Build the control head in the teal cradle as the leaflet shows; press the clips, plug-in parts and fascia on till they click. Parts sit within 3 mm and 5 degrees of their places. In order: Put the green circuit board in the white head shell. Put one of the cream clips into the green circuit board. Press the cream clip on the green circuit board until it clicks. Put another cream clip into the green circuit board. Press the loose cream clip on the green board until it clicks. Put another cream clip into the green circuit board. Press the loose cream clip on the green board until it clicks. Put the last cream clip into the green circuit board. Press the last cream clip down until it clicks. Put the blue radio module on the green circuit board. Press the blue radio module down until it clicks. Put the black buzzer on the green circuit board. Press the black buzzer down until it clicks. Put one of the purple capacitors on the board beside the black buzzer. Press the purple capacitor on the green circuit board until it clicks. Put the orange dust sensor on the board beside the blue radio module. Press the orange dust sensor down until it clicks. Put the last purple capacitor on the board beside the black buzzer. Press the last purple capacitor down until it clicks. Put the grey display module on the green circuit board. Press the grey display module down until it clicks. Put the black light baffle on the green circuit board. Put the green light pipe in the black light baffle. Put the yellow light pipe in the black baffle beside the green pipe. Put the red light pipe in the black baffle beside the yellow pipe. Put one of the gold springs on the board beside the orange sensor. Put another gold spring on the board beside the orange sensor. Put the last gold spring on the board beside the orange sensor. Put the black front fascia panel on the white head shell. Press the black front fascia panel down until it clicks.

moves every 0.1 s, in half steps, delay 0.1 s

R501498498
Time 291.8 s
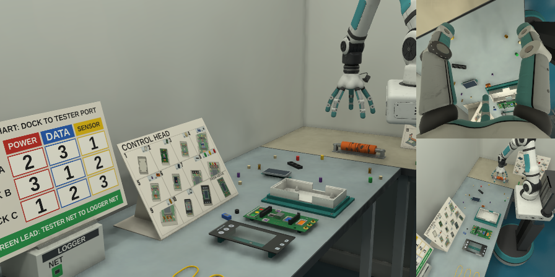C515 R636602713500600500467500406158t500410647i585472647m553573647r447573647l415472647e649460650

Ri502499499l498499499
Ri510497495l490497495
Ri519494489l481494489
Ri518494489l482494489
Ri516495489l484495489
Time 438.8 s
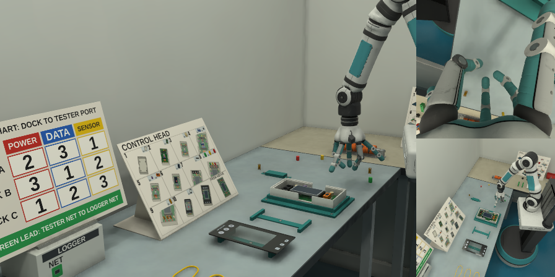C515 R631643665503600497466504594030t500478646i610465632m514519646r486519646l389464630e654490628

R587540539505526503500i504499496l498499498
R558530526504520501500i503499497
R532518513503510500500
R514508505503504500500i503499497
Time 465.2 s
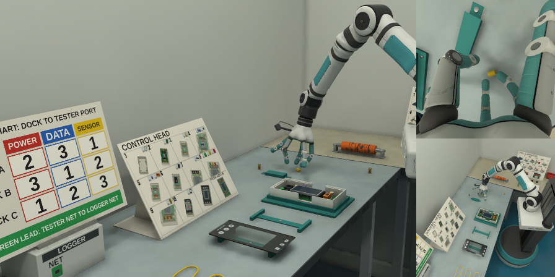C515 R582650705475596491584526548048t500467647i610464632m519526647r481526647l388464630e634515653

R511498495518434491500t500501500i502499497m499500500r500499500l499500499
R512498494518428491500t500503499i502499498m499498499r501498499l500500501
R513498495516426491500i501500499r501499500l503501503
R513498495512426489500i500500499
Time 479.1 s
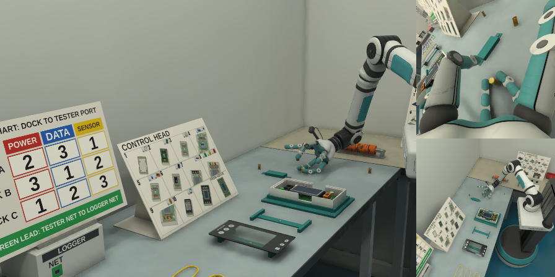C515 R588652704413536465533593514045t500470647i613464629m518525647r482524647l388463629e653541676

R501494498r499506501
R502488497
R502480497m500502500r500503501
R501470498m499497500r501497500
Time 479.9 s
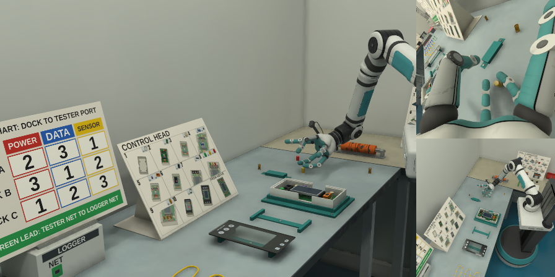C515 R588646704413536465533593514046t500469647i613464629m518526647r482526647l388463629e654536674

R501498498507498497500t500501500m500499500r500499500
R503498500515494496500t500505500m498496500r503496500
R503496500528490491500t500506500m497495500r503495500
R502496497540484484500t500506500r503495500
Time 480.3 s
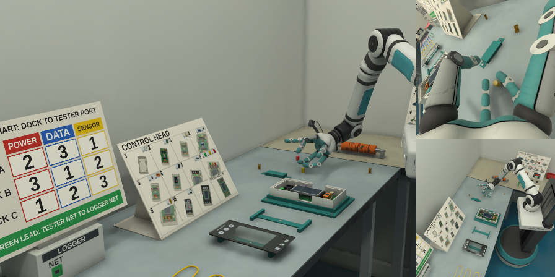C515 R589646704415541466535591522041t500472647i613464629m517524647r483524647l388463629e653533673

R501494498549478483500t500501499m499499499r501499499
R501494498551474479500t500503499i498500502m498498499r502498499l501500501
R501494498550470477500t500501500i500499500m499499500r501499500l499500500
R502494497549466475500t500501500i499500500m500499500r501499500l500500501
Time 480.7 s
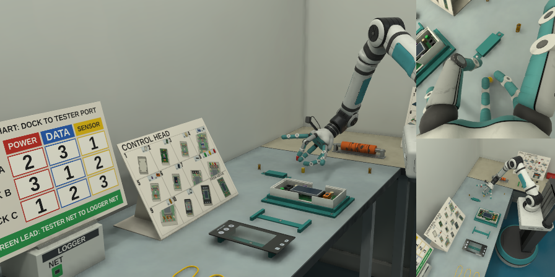C515 R589646704428563471539571559033t500477646i612463630m515520646r485520646l388463629e650521665

R502496497546464476500t500501500i499501501m500499500r501499500l503501503
R501494498544462475500t500502499i498501502m499499499r501498499
R501494498541460473500i496502504
R500496497538458473500m499499500
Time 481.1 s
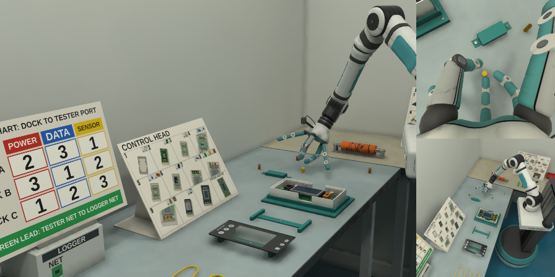C515 R590646705449584479528539588030t500478646i611464631m514519646r486519646l392465633e645513657

R500496497534456472500i498501502l499500499
R501496498532454468500i499500501
R501500498529454469500
R500504497524454468500i500500499
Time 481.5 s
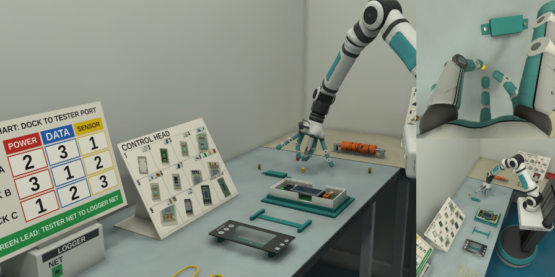C515 R591646705475596490500511599029t500479646i608465634m513519646r487518646l394466635e639510651

R500512497519456469500t500498501i504498496r500501501l493497493
R500520500517464473500i504499497
R501520498511476481500i503499497l494498494
R501512498504486491500i504499496
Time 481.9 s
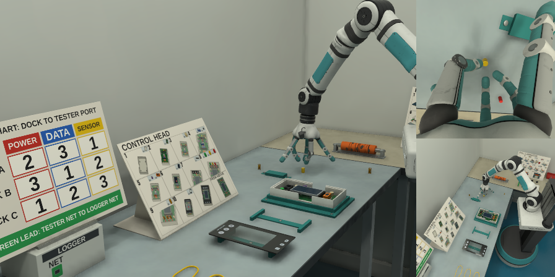C515 R591650705497600499472500596030t500477646i609464632m513519646r487519646l392465634e632512649

hold
R502500497501500498500
hold
R501498498500500500500
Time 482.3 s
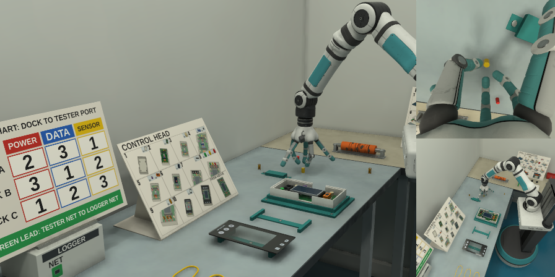C515 R591651705500600500468500595030t500477646i612464630m513519646r487519647l392465634e632513649

hold
hold
R500506497t500501500r501498500
R498512496t500505500m498497500r503496500
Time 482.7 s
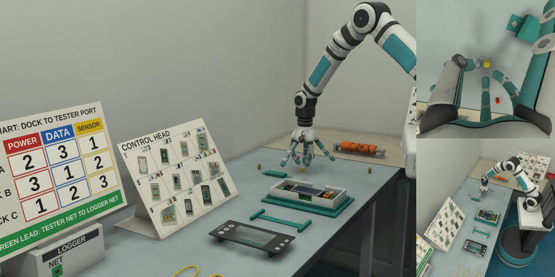C515 R591651705500600500468500595030t500477646i612464629m513519646r487519647l392465634e631513649

R498518496r503496500
R500520497t500505500m498497500r503496500
R501514498t500505500m498497500r503495500
R501506498t500505500m498497500
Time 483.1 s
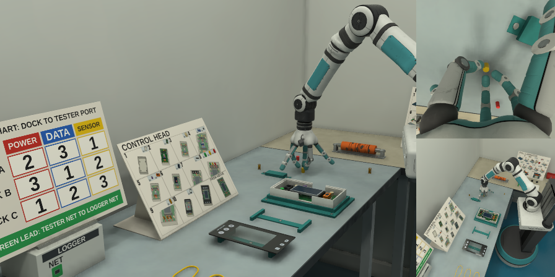C515 R590655705500600500468500595021t500483646i612464629m511516646r490515647l392465634e630516651

Rt500505500m498497500r503495500
Rt500505500m498496500r503495499
Rt500505500m498496500r504495499
Rt500500499m497496500r501499499
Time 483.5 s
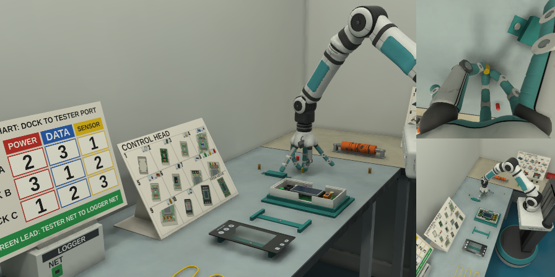C515 R590656704500600500468500595012t500488647i612464629m509513647r492511647l392465634e630516651

Rt500503498i499500501m499499499r502497498
Ri497501503l497499498
Ri496501504l498499498
R501490498i495502504l499500499
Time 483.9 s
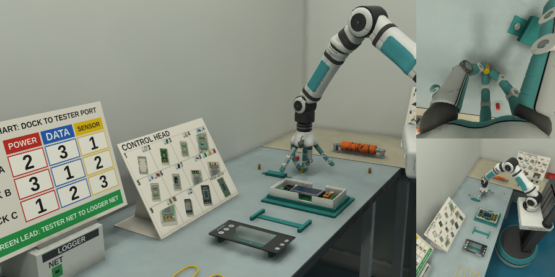C515 R590656704500600500468500595011t500488647i611464631m509512647r492510647l391465633e630516651

R501478496
R495458482500494500500i499500501l503501502
R486442464502488501500i499500501
R474442436502482501500
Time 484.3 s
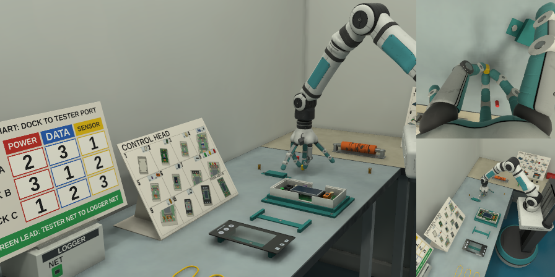C515 R589650702500600500465500594011t500488647i608465634m509513647r492511647l392465634e632510646

R464452412500474500500i499500500l501500501
R458468395500470500500
R454484388502470501500i499500500l501500501
R453496385500470503500
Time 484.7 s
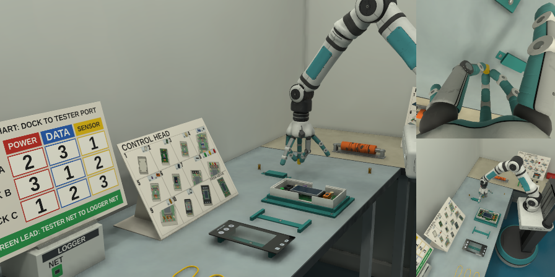C515 R581641682499600501448498585011t500488647i606465634m509513647r493511647l394465635e630502632

R453498385499468502500
R455498386500468500500
R456502389502470501500
R461510402500472503500
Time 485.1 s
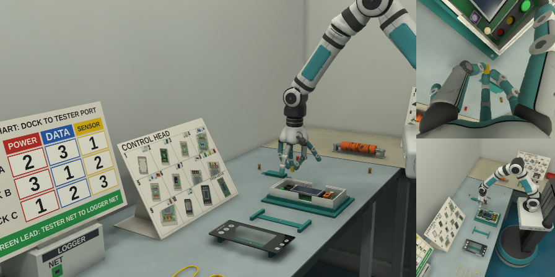C515 R570641657498600502429497570011t500488647i605466635m509513647r493511647l394465635e626499621

R469514422499476502500
R481514450497484500500
R491510474499492502500
R497504491
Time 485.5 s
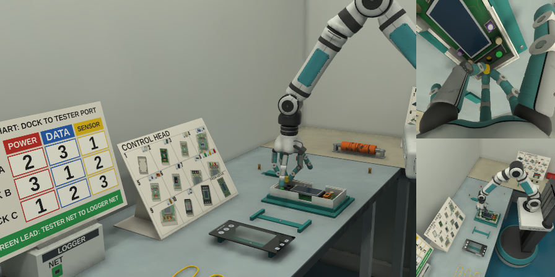C515 R564644642497600502419497559011t500488647i605466635m509513647r493511647l394465635e622500616

hold
hold
hold
hold
hold
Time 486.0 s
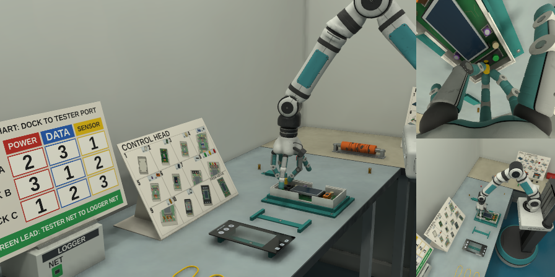C515 R564644641497600502419496558011t500488647i605466635m509513647r493511647l394465635e622500616

R503498502
hold
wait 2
R502506501
R502514501
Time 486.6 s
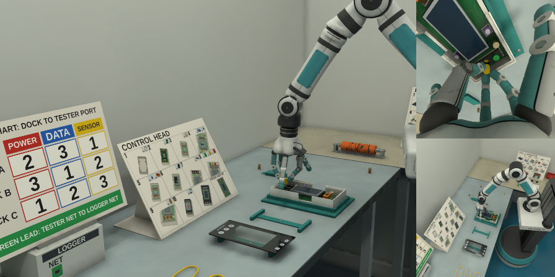C515 R564645642497600502419496558011t500488647i605466635m509513647r493511647l394465635e621500616

R503516500
R503514500
R503512500
R502510501
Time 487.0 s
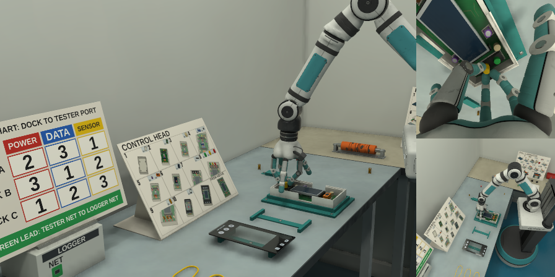C515 R564648641497600502419496558011t500488647i605466635m509513647r493511647l394465635e619502617

R502508501m498498499r501497499
R502504501
hold
hold
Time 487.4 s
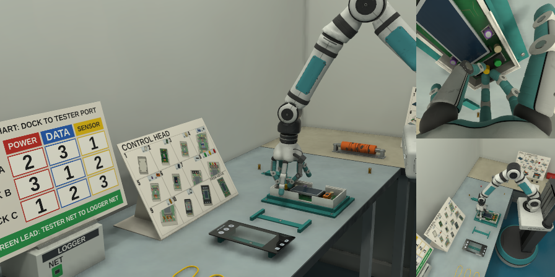C515 R564650641497600502419496558011t500488647i605466635m509512647r492510648l394465635e619503617

Rt500502499m499499499r501498499
Rt500501500r500499500
Rt500499500m500501500r500501500
Rm501501500
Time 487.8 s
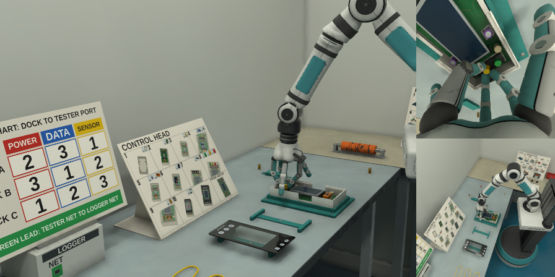C515 R564650641497600502419496558012t500487648i605466635m509513647r492511648l394465635e619503617

Rt500499499m501501500r499501499
Rt500499500m501501500r499501500
Rt500497500m502503500r498503500
Rt500496500i502499499m501502500r498503500l498499498
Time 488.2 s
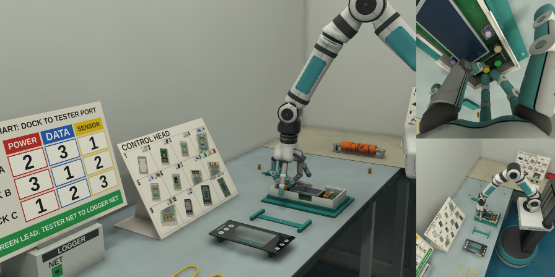C515 R564650641497600502419496558016t500485647i605466635m510514647r491512647l394465635e619503617

Rt500497500i505499496m500501500l496499496
Ri505499496m500499500l495499496
hold
R503488500
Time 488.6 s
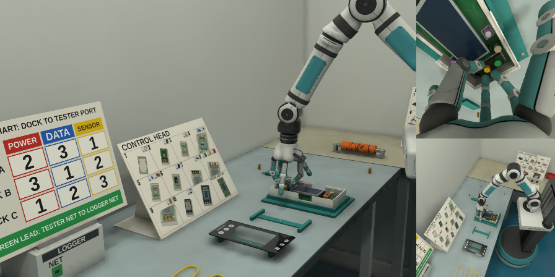C515 R564650641497600502419496558020t500482647i610464631m511514646r489514647l389464631e619503617

R504480501m499499500
R504484501i502499499r500499499l499499499
R502494501r501499499
Ri502499499l499499499
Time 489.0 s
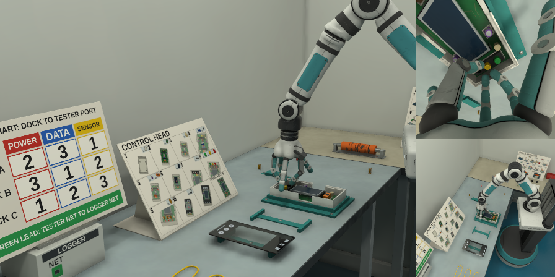C515 R564647641497600502419496558019t500482647i612464630m510514646r490514647l388464630e620501617

Rl499500499
R503498502t500499499m501502500r499501500
R506490512500502500500t500495499i501500499m503504500r497504500
R509480528500504500500t500495500m503505500r497505500
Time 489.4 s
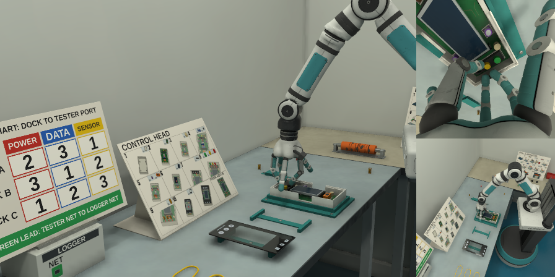C515 R564646642497600502419496559021t500481646i611464631m511515646r489515646l387464629e621501617

R516472557500510500500r497504500
R525470583498516499500
R532478605498518499500
R533490618500520500500
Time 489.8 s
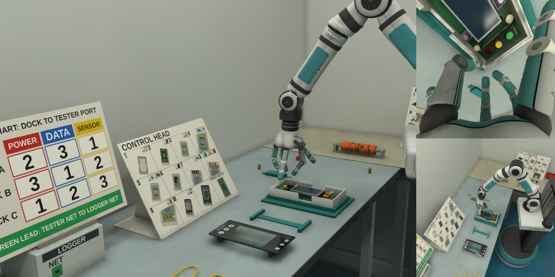C515 R569641659498600502425497567030t500477647i611464631m513518646r487519646l387463629e626500623

R535498622500520500500
R536498623498520499500
R536498623498520499500
R536498623501520498500
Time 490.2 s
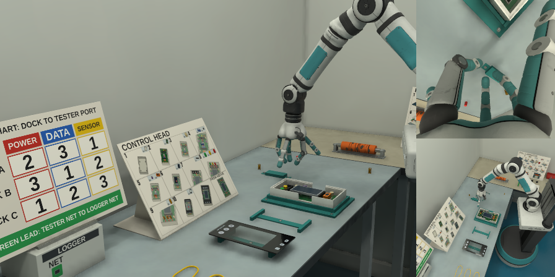C515 R576641686498600500437499577030t500477647i611464631m513519646r486519646l387463629e628505637

R535500622501520498500
R535500622501520498500
R535500622501522498500
R535502622501522498500
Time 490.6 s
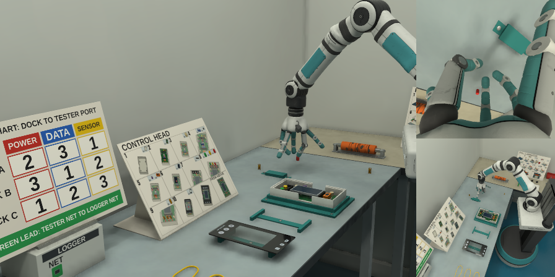C515 R584641714499600500450500586030t500477647i611464631m513519646r486519646l387463629e631514650

R535514622500520500500
R534526616500520500500
R530536601503518500500
R523538582503514500500
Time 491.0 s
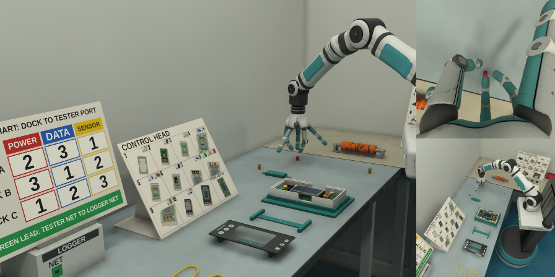C515 R591646739500600499463501593030t500477647i611464631m513519646r486519646l387463629e633530663

R515528552503510500500
R509514526
R504502508502502501500
R501500498
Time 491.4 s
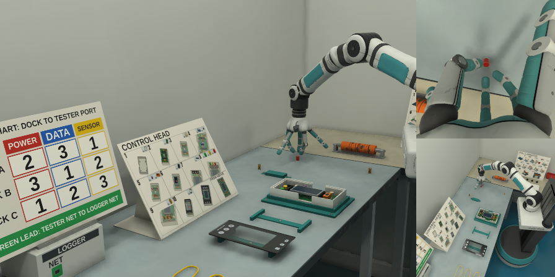C515 R593651747500600500468500595030t500477647i611464631m513519646r486519646l387463629e634538668

hold
hold
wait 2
R500496497
R501496496
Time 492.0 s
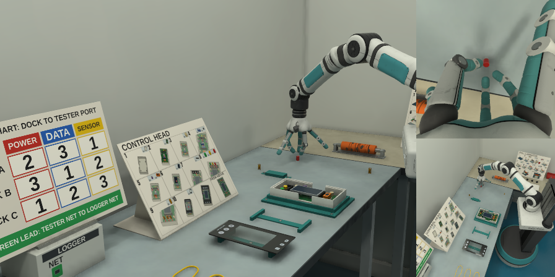C515 R593651747500600500468500595030t500477647i611464631m513519646r486519646l387463629e634538668

R501496496
hold
hold
R499504494t500502500m499499500r501499500
R497512493t500505500m498496500r503496500
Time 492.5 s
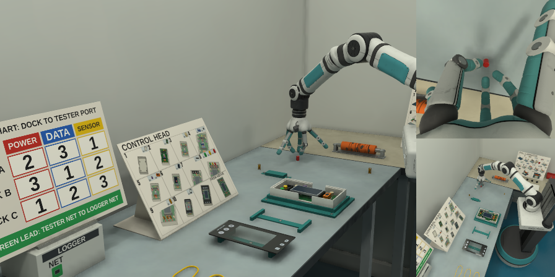C515 R593651746500600500468500595029t500478647i611464631m513518646r486519646l387463629e634538668

R497518493t500506500
R498518496t500506500m497496500r503496500
R500512497t500506500m497496500r503496500
R501506498t500506500m497496500r503496500
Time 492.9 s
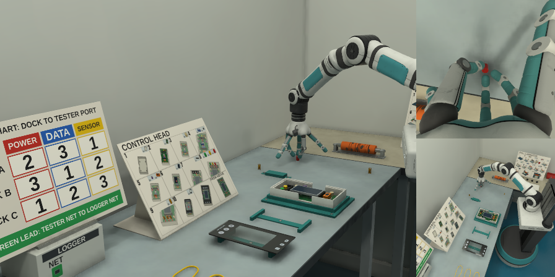C515 R592655746500600500468500595017t500485647i611464631m510514647r490514647l387463629e633540668

Rt500506500m497496500r503496500
Rt500506500m497496500r503496500
R502498497t500502499m499499499r501499499
Rt500504497i500500499m498498498r502497498l502501502
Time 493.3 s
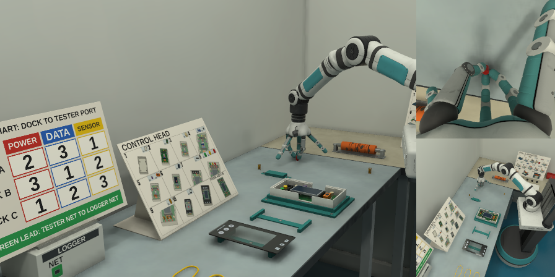C515 R592656746500600500468500595012t500489648i611464631m509512648r491513648l387463629e633540668

Ri499500501l504501504
Rt500503498i499500501l505502505
R501496498
R500490497i499500500m499498499l501500501
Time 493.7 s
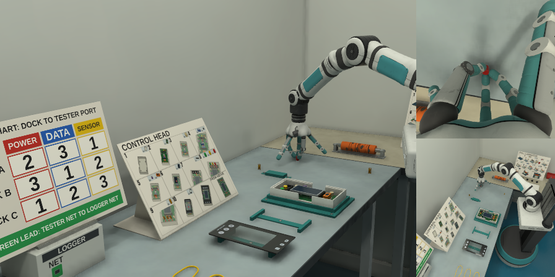C515 R592656746500600500468500595012t500489647i610464632m508512647r491512647l391465633e633540668

R499480494
R496460478500496500500
R491440457500490500500i498501502
R483432427502486501500
